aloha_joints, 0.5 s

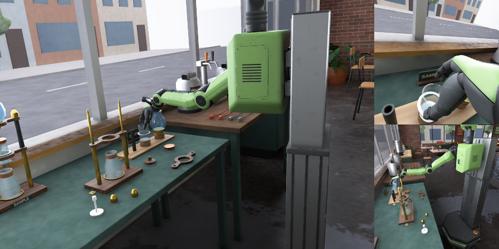R joints 49 20 40 -43 48, 754 -406 137, 38 15 -91, 63 -77 13, 74, tips 15 3 125, 24 92 126, 6 92 125, -10 40 66. Torso joints 660. Base. Camera -164 1001 595, 41 -87 -28, -91 -40 -7
[0.862, 0.347, 0.703, -0.752, 0.829, 0.77, 0.015, 0.003, 0.125, 0.024, 0.092, 0.126, 0.006, 0.092, 0.125, -0.010, 0.040, 0.066, 0.660, 0.000, 0.000, 0.000]

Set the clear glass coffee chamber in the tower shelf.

[0.872, 0.342, 0.617, -0.665, 0.820, 0.77, 0.015, 0.002, 0.124, 0.023, 0.092, 0.126, 0.006, 0.092, 0.126, -0.010, 0.040, 0.066, 0.660, 0.000, 0.000, 0.000]
